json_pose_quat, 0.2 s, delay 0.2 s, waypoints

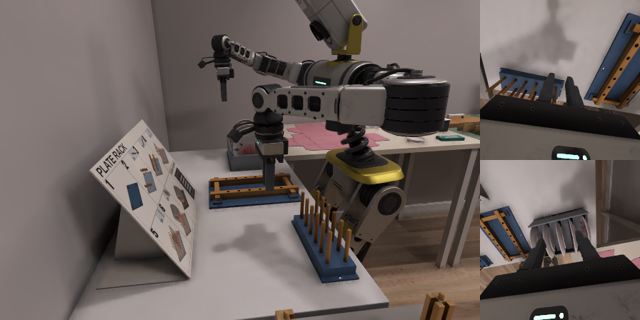R 384 -330 280, 0 0 -100, -9 -100 0, 58. L 356 239 143, -1 0 -100, -8 -100 0, 23. Base. Camera 536 854 447, -16 -92 -35, -98 19 -3
{"right": {"position": [0.384, -0.330, 0.280], "rotation": [0.000, -0.999, 0.044, 0.001], "gripper": 0.058}, "left": {"position": [0.356, 0.239, 0.143], "rotation": [0.001, -0.999, 0.040, 0.003], "gripper": 0.023}, "base": [0.000, 0.000, 0.000]}

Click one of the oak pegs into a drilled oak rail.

{"right": {"position": [0.381, -0.330, 0.282], "rotation": [0.003, -0.999, 0.037, -0.001]}, "left": {"position": [0.353, 0.239, 0.145], "rotation": [0.001, -0.999, 0.041, -0.003]}, "base": [-0.081, 0.000, -0.001]}
